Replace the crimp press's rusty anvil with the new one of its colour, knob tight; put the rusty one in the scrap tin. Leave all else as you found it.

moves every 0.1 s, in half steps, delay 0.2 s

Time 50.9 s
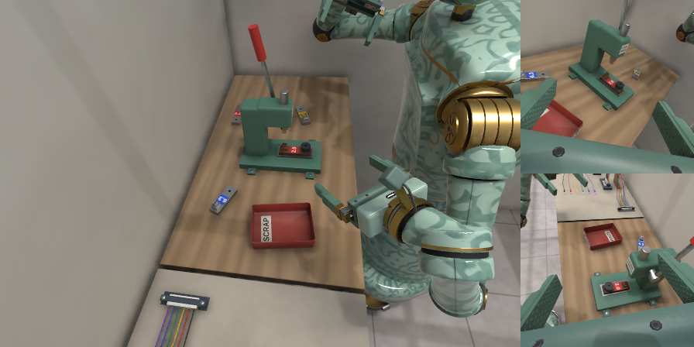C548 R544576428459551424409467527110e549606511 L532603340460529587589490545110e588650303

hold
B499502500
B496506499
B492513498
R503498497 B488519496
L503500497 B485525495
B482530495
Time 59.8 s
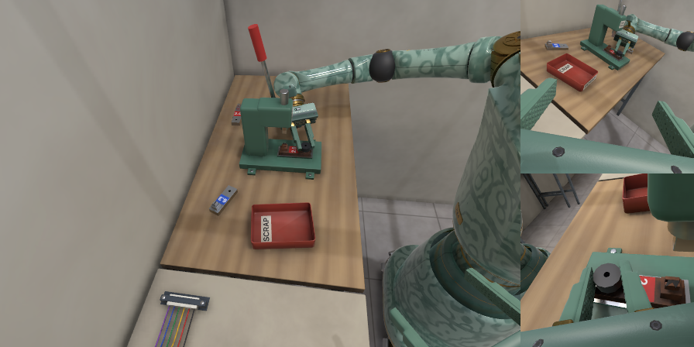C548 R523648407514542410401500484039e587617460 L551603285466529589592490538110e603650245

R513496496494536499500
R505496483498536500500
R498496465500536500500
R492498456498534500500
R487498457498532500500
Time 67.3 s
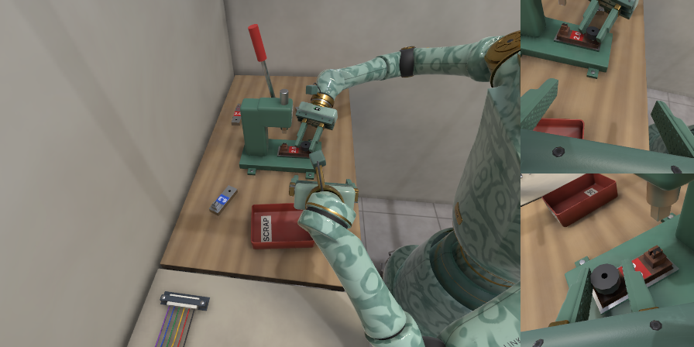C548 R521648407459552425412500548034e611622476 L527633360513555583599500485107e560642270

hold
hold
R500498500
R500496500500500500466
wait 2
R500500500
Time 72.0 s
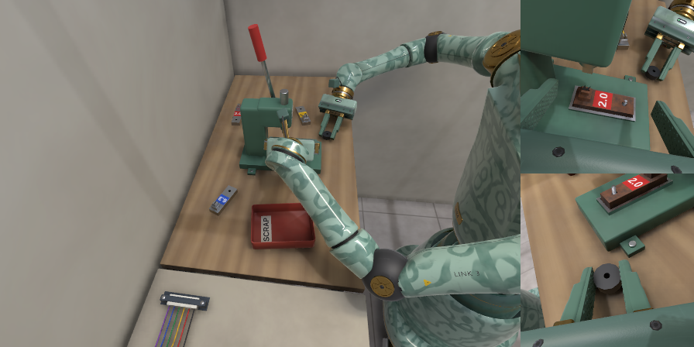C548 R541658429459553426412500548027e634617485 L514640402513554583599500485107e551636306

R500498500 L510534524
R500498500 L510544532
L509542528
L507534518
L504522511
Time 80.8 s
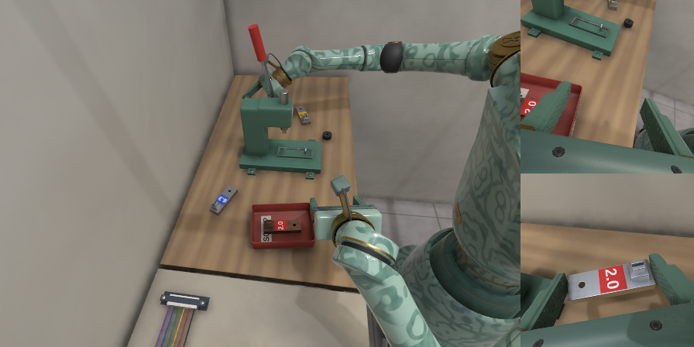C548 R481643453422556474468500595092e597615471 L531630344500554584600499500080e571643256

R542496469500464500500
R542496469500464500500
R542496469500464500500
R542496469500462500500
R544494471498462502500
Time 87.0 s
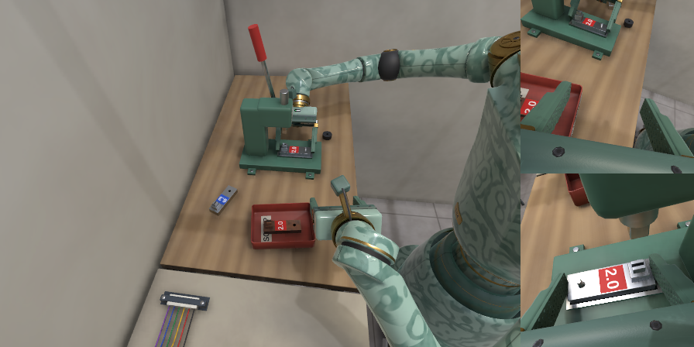C548 R515651408488556418401501515092e594619466 L531630344500554584600499500080e571643256

hold
R502500500
hold
R502498502
R502488511
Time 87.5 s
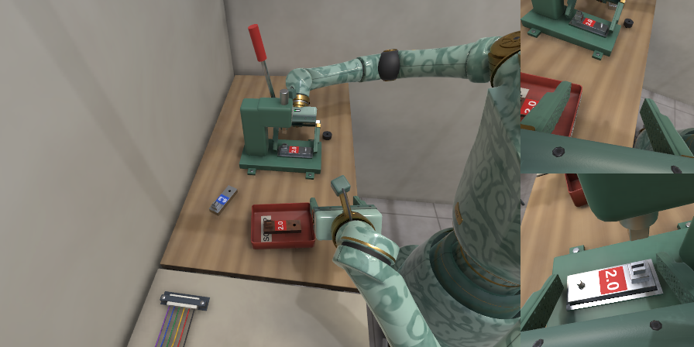C548 R515651407488556418401501515107e593619465 L531630344500554584600499500080e571643256

R506474525
R510462548
R516456568500502500487
R536472572500510500500
R555492565498518500481
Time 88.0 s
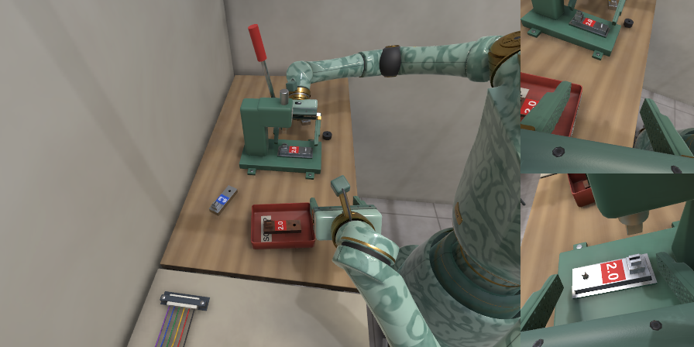C548 R516646413488556418401501515107e595616468 L531630344500554584600499500080e571643256

R573508556498524502500
R584516550498528502482
R588518544496528501500
R582518541496526501493
R561514531498520500500
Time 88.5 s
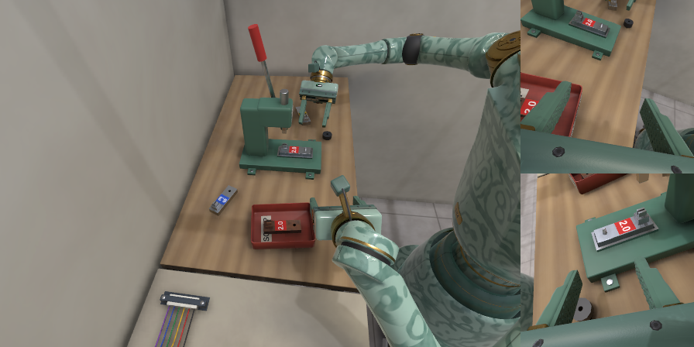C548 R534645432470555422407500536057e627614485 L531630344500554584600499500080e571643256

R541508520498514500500
R519502507
R506500503
R500500500
L500498500
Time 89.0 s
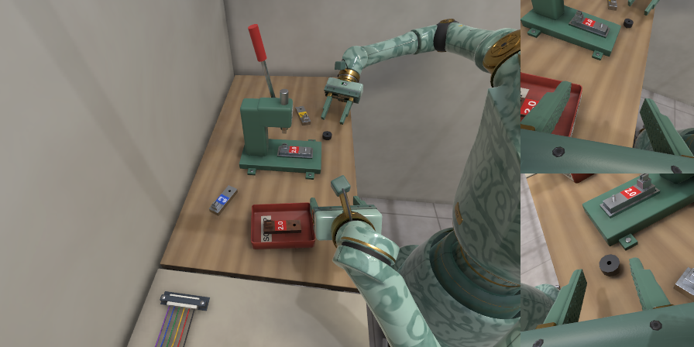C548 R546648438459553426413500548050e640609488 L531630344500554584600499500080e571643256

R500500498500500500497
R496510489500500500497
R490522478
R482532466
R479538462
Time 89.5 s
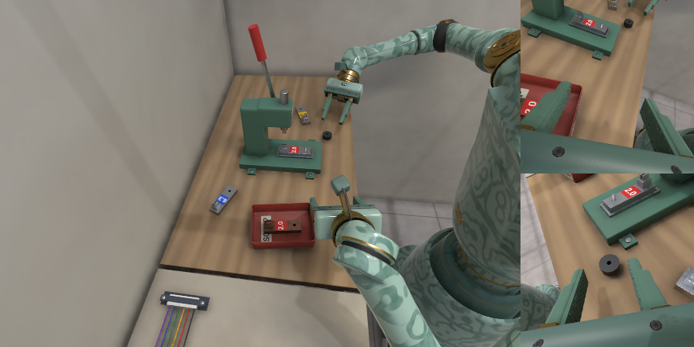C548 R546650436459553426412500548047e639611487 L531630344500554584600499500080e570643256

R485530471
R493518482
R497506493
hold
hold
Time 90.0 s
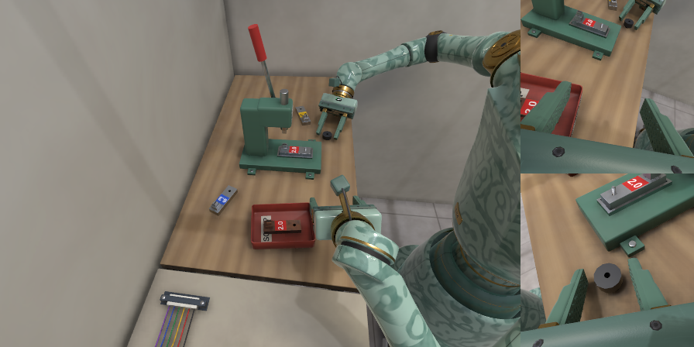C548 R542657429459553426412500548047e634617485 L531630344500554584600499500080e570643256

R502500500500500500493
hold
hold
hold
R500498498500500500460
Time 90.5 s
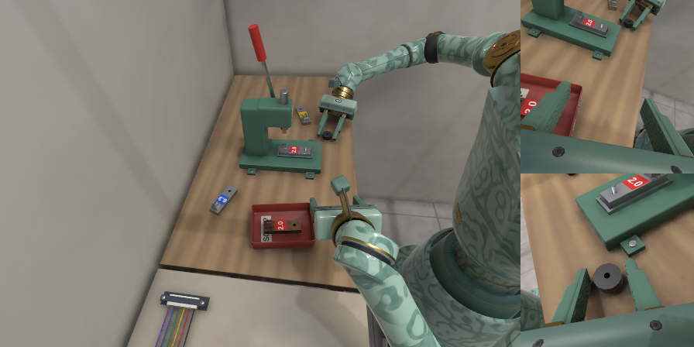C548 R542658429459553426412500548040e634617485 L531630344500554584600499500080e570643256

hold
hold
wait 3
R502486500
R500470500
R498452498
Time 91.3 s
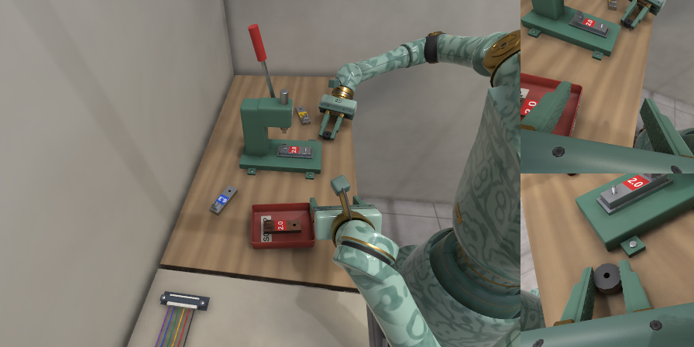C548 R541658429459553426412500548027e634617485 L531630344500554584600499500080e570643256

R496440491
R482446476
R467462459
R451478444
R443488435
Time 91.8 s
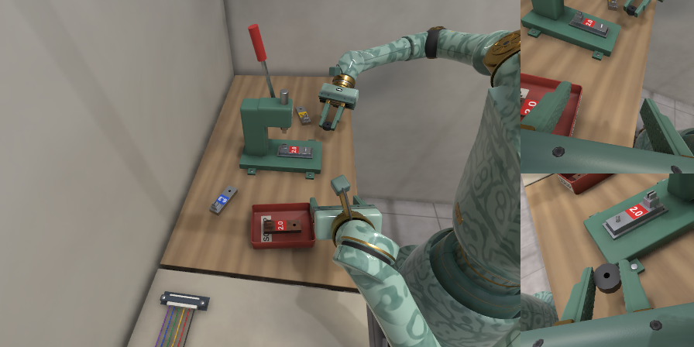C548 R540646427459553426412500548027e632613486 L531630344500554584600500500080e570643256

R445496435
R451502442
R465504457e457506480
R478506474
R490504488
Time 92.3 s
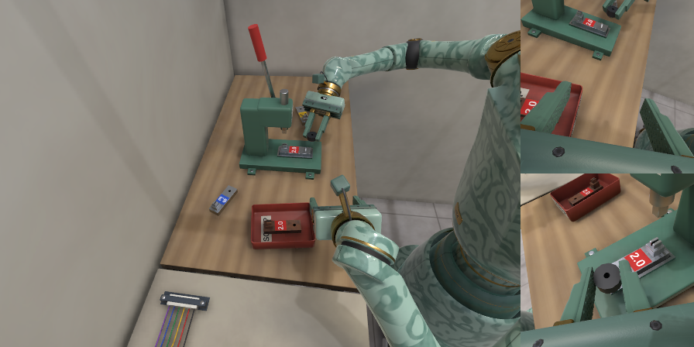C548 R525643410460553425412501548027e615619479 L531630344500555584600499500080e570643256

hold
hold
hold
R500500500
R500502500502500502500
R500506500
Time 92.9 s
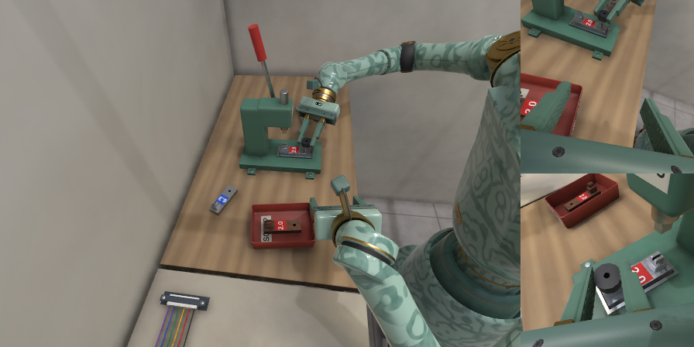C548 R522644407459553426412500548027e611619477 L531630344500554584600499500080e570643256

R500510500
R500510500
R502510500
R502510500
R500510500500504500500
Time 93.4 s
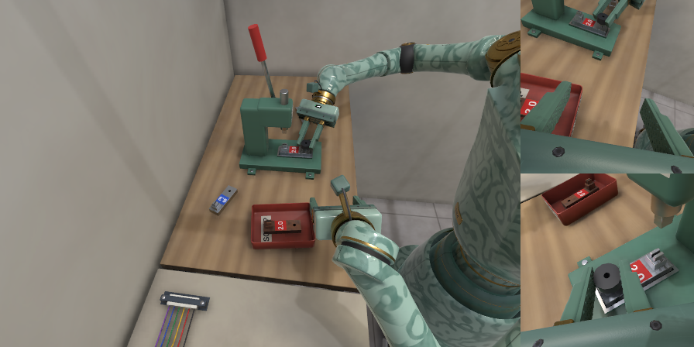C548 R522646407459553426412499548027e611620477 L531630344500554584600499500080e570643256

R500508500500514498500
R500506500500526498500
R500506500500532498500
R500506500500534498500
R500506500500530498500
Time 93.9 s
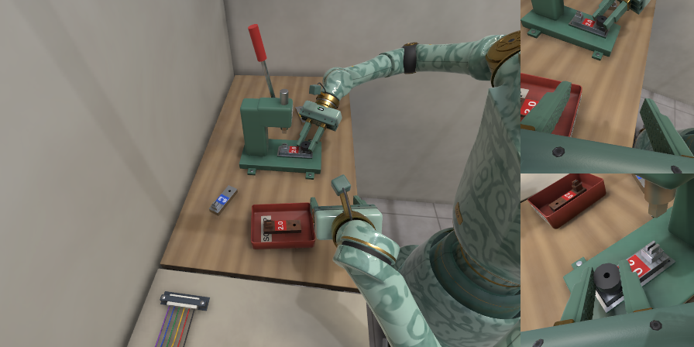C548 R521648407449553432420499560027e613621478 L531630344500554584600500500080e570643256

R502504500500524498500
hold
R502504498
hold
hold
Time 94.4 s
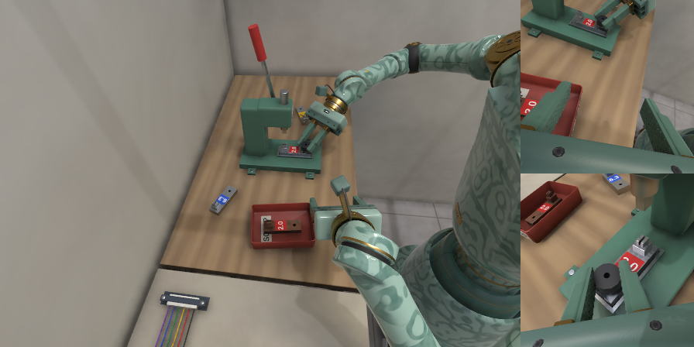C548 R521648408436553444434499575027e617621479 L531630344500554584600499500080e570643256

R505506497495486503510
R505508497491470506507
R500508502488466508500
R489496504488466510500
R484496485488470510500
R477496467488478510500
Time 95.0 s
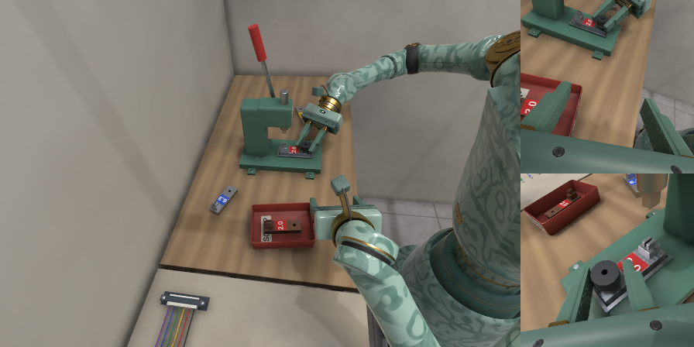C548 R521649407449544427418501557035e615623477 L531630344500554584600499500080e570643256

R471496458493490507500
R475498459
R493498470
R513498484
R528498515500500500500
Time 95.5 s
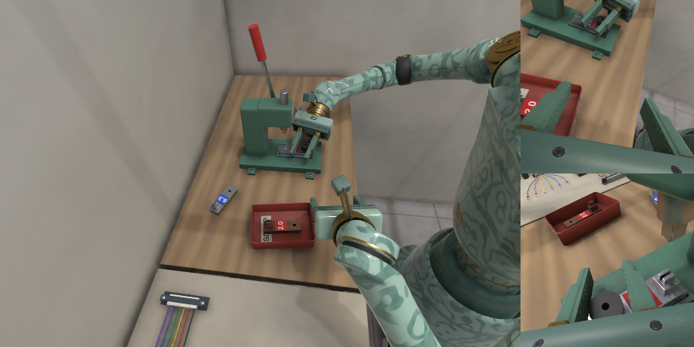C548 R516649398455538419413500549034e608628471 L531630344500554584600499500080e570643256

R533498543
R541500554
R537500553
R516500537
R493500517
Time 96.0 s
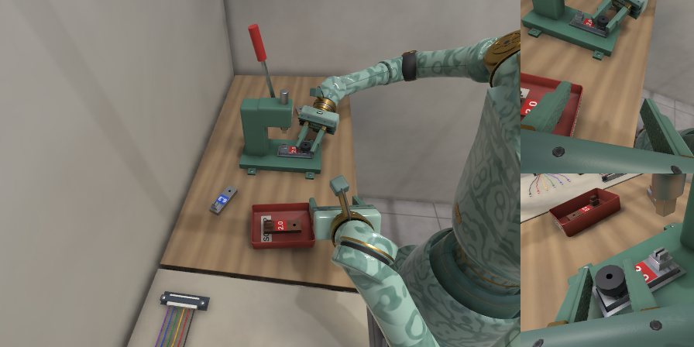C548 R522649407454537419413499549035e615626476 L531630344500554584600499500080e570643256

R476498486
R471500458
R465498449
R468498450
R488498463
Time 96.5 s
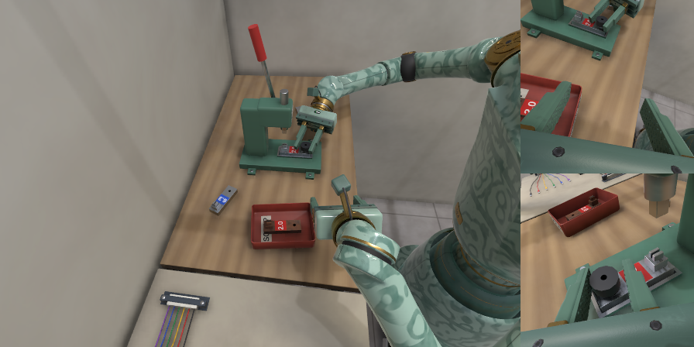C548 R519649403456538419412500548035e611627473 L531630344500554584600500500080e570643256

R511498484
R528498513
R533498541
R538498550
R536498549
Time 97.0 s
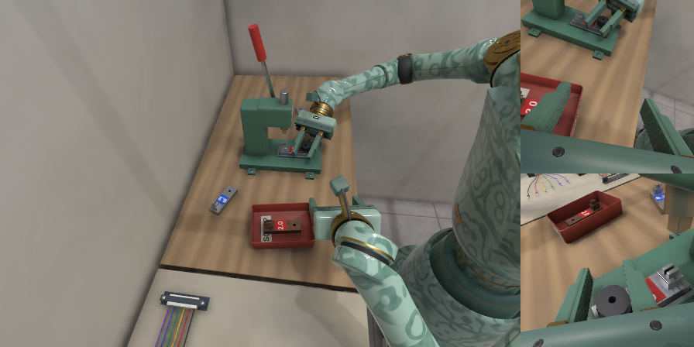C548 R519649401455538419413499549035e611627473 L531630344500554584600499500080e570643256

R516498535
R493498515
R476500487
R472500462
R468498454
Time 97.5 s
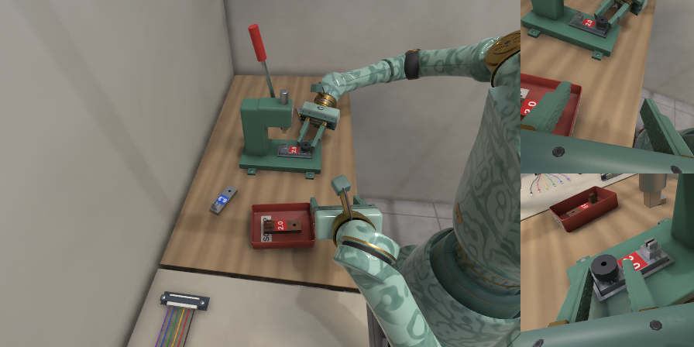C548 R522648410455537419413500549035e617626477 L531630344500554584600500500080e570643256

R472498454
R490498466
R511498482
R526498511
R532500536
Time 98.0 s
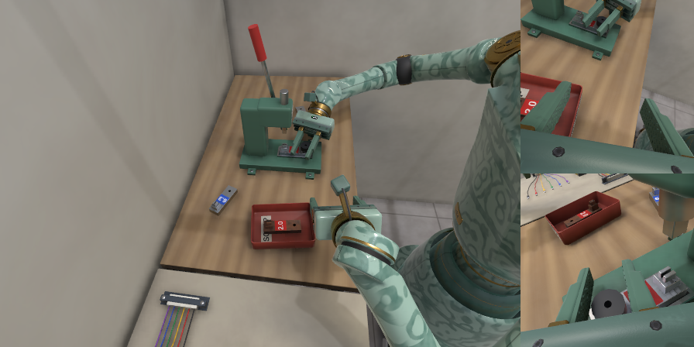C548 R518649399455538419413500549034e609628472 L531630344500554584600499500080e570643256

R536500547
R534500547
R514500533
R491498515
R475498489
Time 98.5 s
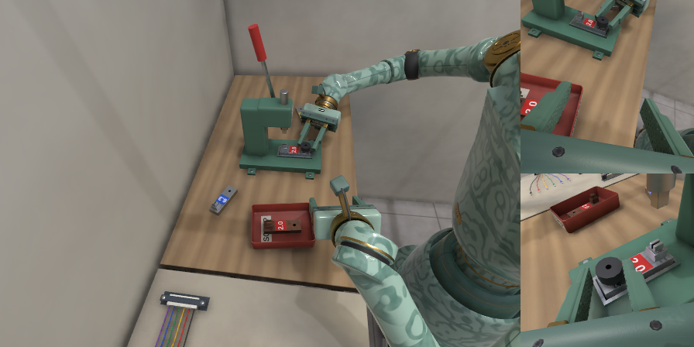C548 R524649409454537419413500549034e617626477 L531630344500554584600499500080e570643256

R475500467
R471500458
R473500457
R492498468
R513498484
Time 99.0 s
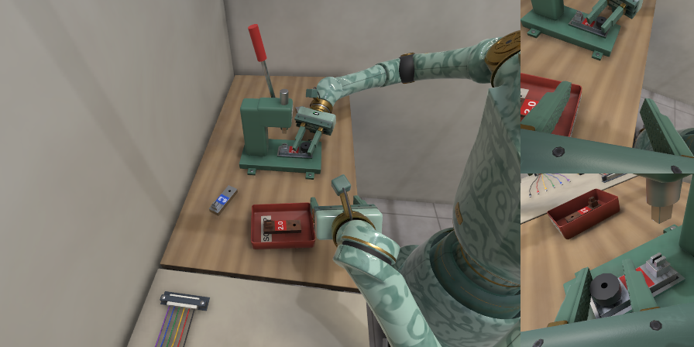C548 R519649403456538419412500548035e612627474 L531630344500554584600500500080e570643256

R525500509
R528500534
R535498543
R533498543
R513498529
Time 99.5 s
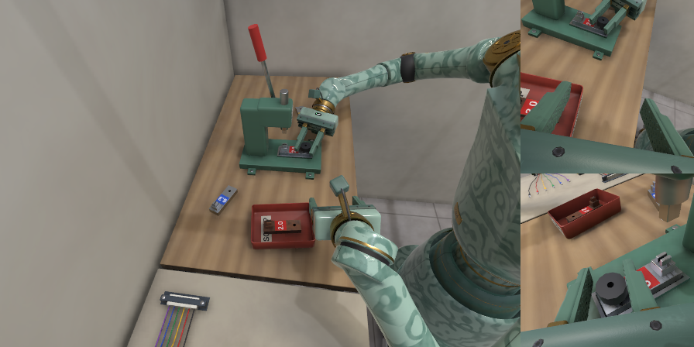C548 R522649406454538419413499549035e616627476 L531630344500554584600499500080e570643256

R494500513
R477500490
R475500469
R473498459
R475498459
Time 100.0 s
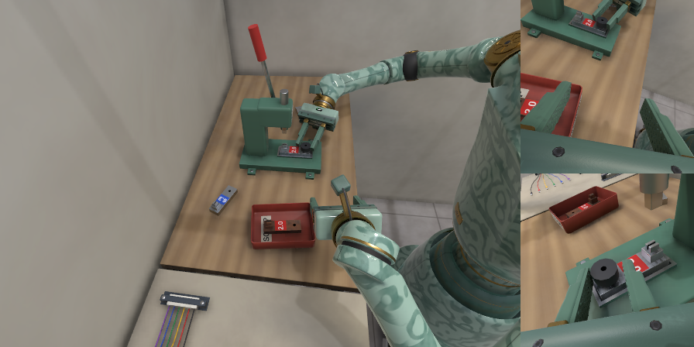C548 R521649408455538419412500548034e616627476 L531630344500554584600499500080e570643256

R493498470
R511498486
R525500511
R526498533
R531498540
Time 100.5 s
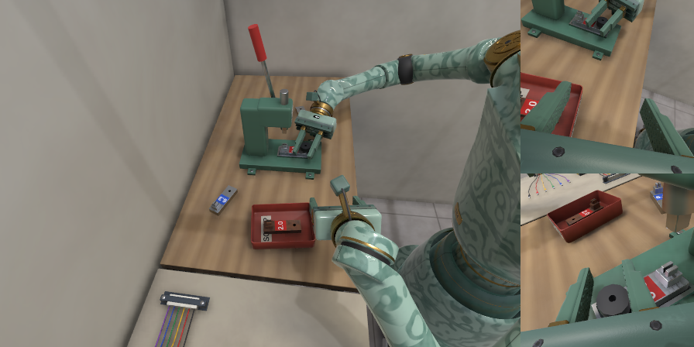C548 R519649401455538419413499549035e611628473 L531630344500554584600499500080e570643256

R529498542
R514498533
R494498519
R481500492
R475500467
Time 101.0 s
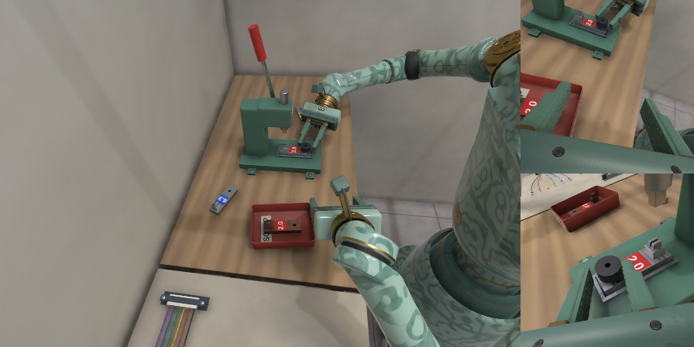C548 R523648410455537419413500549034e618626477 L531630344500554584600499500080e570643256

R473498457
R477498459
R492500468
R511498482502498500500
R524500502507486497500
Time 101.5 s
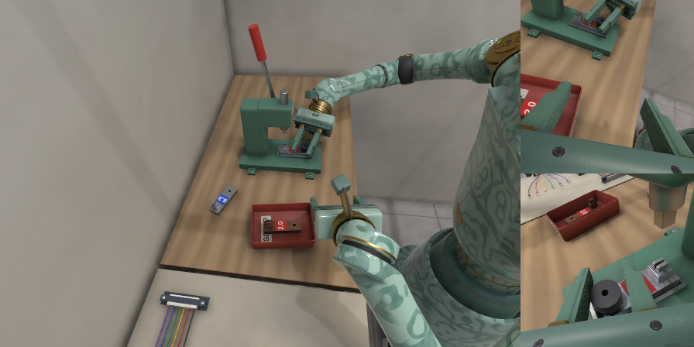C548 R518649402455538419413500549034e611628473 L531630344500555584600499500080e570643256

R525500521511472496500
R525500529509464496500
R523500533505464497500
R512500523502464498500
R502498511500466500500
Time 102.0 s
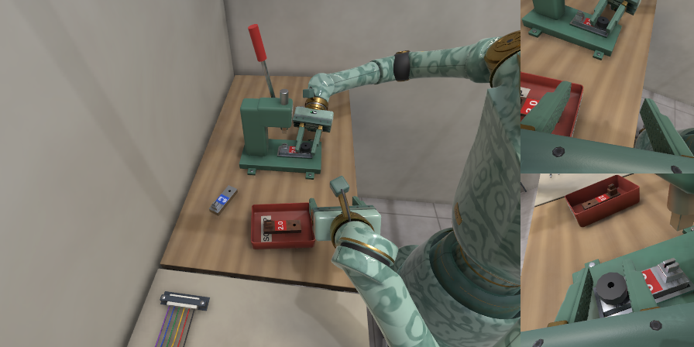C548 R522649404474544414404500529035e607625473 L531630344500554584600499500080e570643256

R499496506500480500500
hold
hold
hold
hold
hold
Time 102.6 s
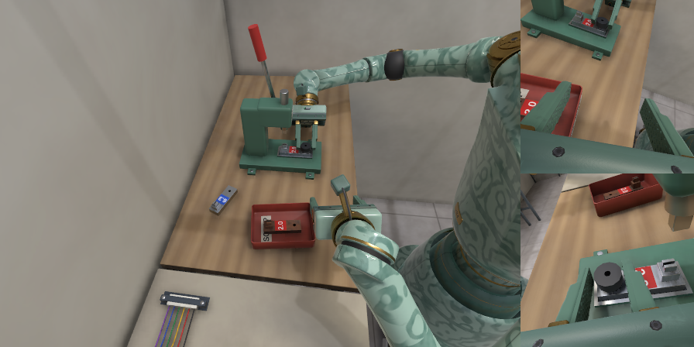C548 R523648407490544411401500511034e600621469 L531630344500554584600499500080e570643256

R502500498500490500506
R502500498500478500500
R502498498500472500500
R504500499500472500500
R504500501500472502500
R502498500500476502500
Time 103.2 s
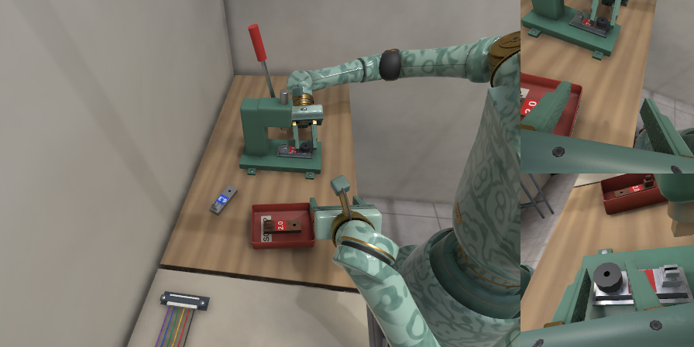C548 R523649407505544410400500495040e591618464 L531630344500554584600499500080e570643256

R500498500500486500500
hold
hold
R502498498500500500496
hold
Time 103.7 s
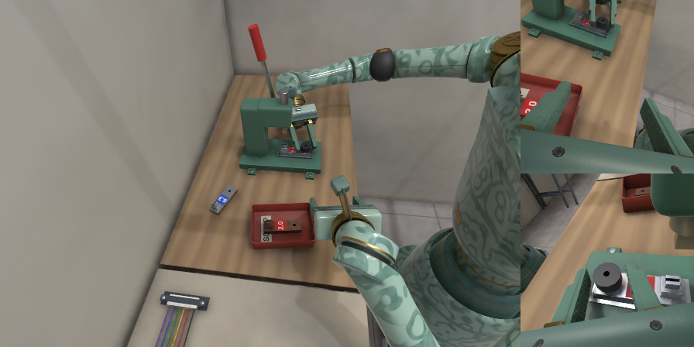C548 R523649407517544412402500481040e586616460 L531630344500554584600499500080e570643256

hold
hold
R500498500500500500464
hold
hold
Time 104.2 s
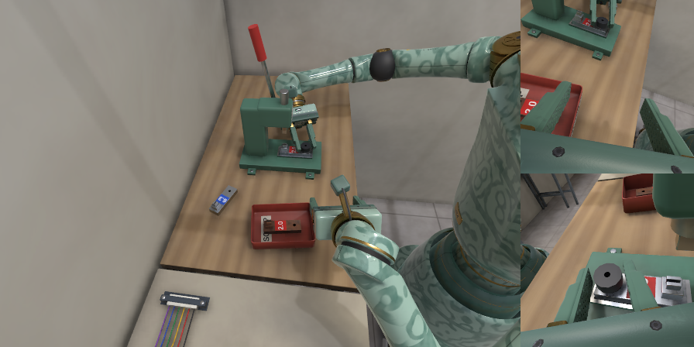C548 R523648406517544412402500481028e586616460 L531630344500554584600499500080e570643256

hold
R502500500500502500500
R500500500500514500500
R500500500502526500500
R500498500500534500500
R500498502500538500500
R500498502500542500500
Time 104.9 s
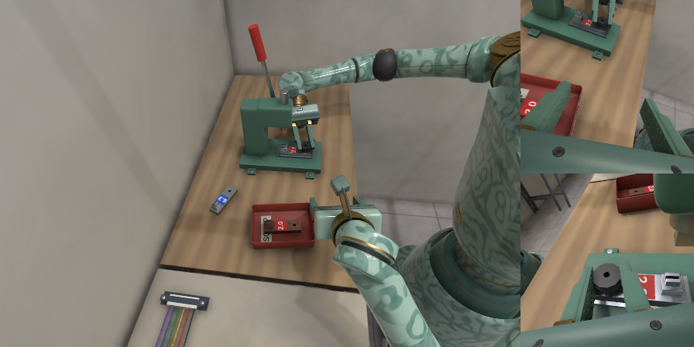C548 R523649406509544411401500489027e590617463 L531630344500554584600499500080e570643256

R500498502500542500500
R500498502500538500500
R501498504500532500500
R502498502498520500500
R504498503
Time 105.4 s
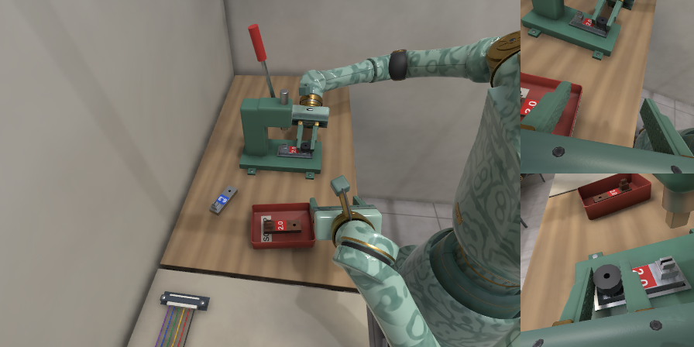C548 R522649406476544414403499526029e607624473 L531630344500554584600499500080e570643256

hold
hold
R504498503500516498500e518494513
R502498502500530498500
R501500504500536500500
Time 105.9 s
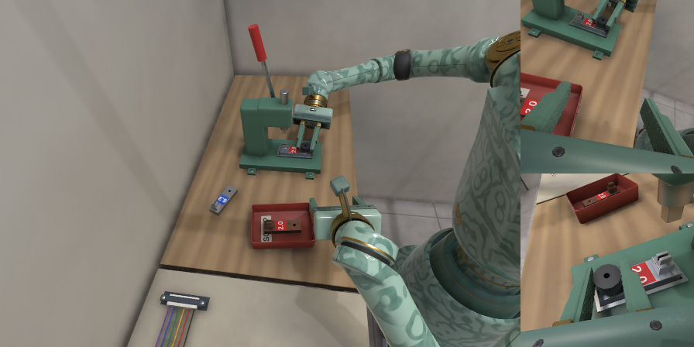C548 R522649406472544415405499531029e608624473 L531630344500554584600499500080e570643256

R501500504500536500500
R502500502500538498500
R502500502500538498500
R502500502498536500500
R504500501498536500500
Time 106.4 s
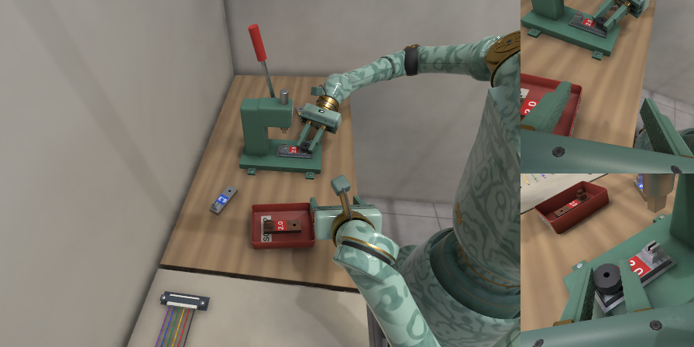C548 R521649407443544430422499563027e617622479 L531630344500554584600499500080e570643256

R504500501498536500500
R504500501498532500500
R504500501498522500500
hold
hold
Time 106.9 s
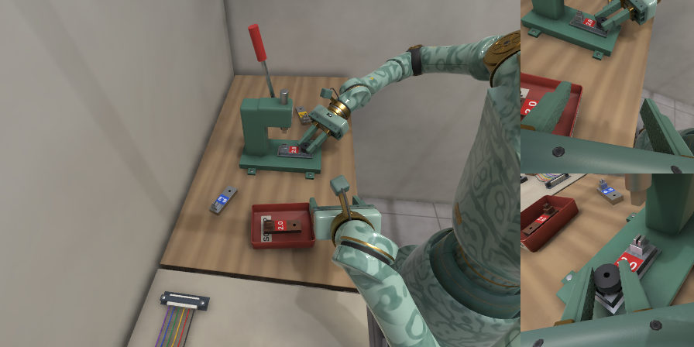C548 R521649408426544449443499582027e621626478 L531630344500554584600499500080e570643256

hold
R504500499498504498515
hold
hold
hold
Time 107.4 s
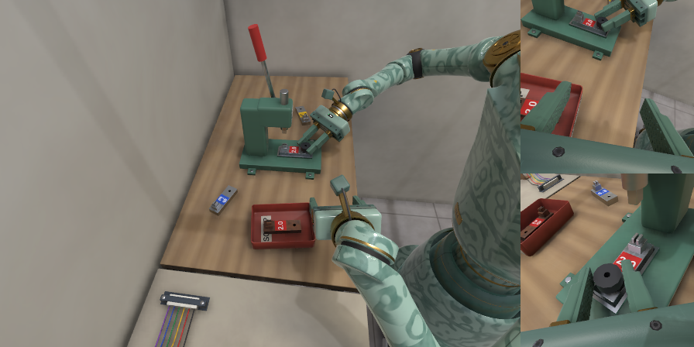C548 R521649408425544450445499583042e621626478 L531630344500554584600499500080e570643256

R500500500500494500500
R502498498500482500500
R504500499500472500500
R502500498500468500497
R502498500500466500500
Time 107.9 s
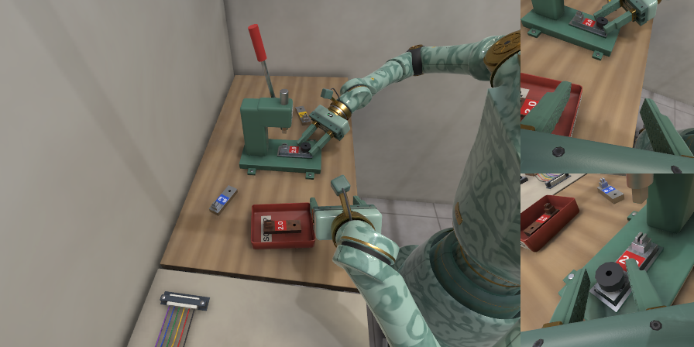C548 R522649407432544442435500576042e619621480 L531630344500554584600499500080e570643256

R502498500500464500500
R502498498500462500500
R503496496500462502500
R505496497500462502500
R504498499500464502500
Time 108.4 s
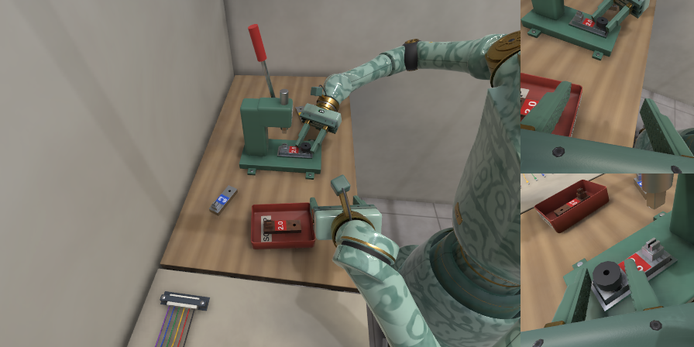C548 R522649407452544424416500554039e615619479 L531630344500554584600499500080e570643256

R502498498500464502500
R503500496502464500500
R504500499502464500500
R504500499500464500500
R504500499500462500500
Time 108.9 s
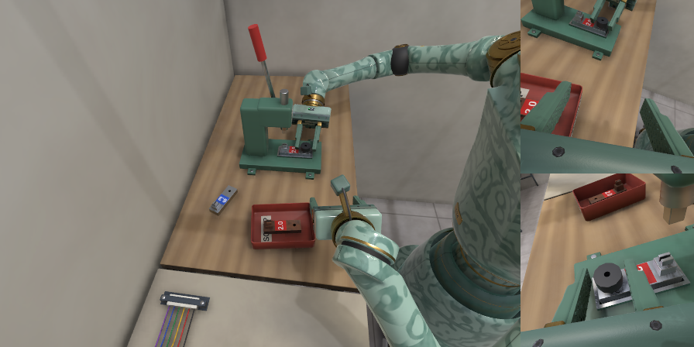C548 R523649407483544412402500519039e602619472 L531630344500555584600499500080e570643256

R504500499500462500500
R504498499500466500500
R504498499502468500500
R502498500502476500500
hold
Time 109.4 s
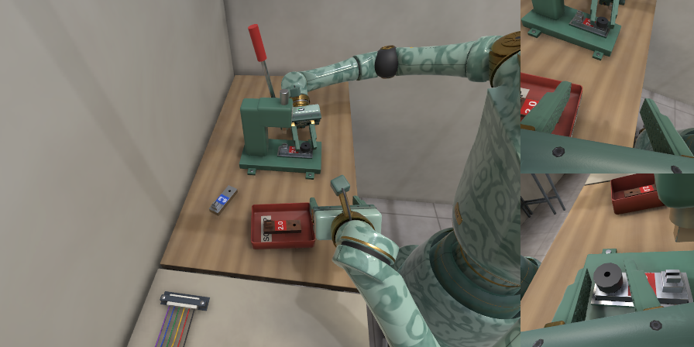C548 R523648406510544411401500488039e591616465 L531630344500555584600499500080e570643256

R502500500
hold
R502500498500500500497
hold
R500498500500500500464
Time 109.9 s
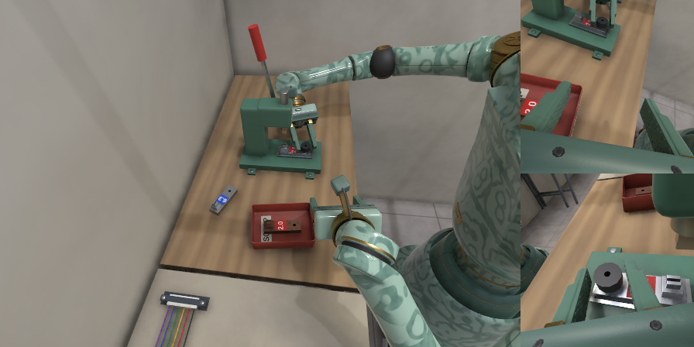C548 R524648407517544412402500481038e586614461 L531630344500554584600499500080e570643256

hold
hold
hold
R502498500500506500500
R500498500500518500500
R500498502500532500500
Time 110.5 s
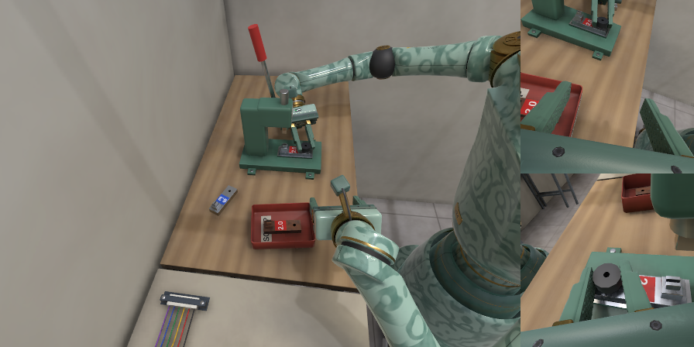C548 R523649406516544412402500482029e586614461 L531630344500554584600499500080e570643256

R500498502500538500500
R500498502500538500500
R500498502500538500500e556510539
R502498502500536500500
R501498504498534500500
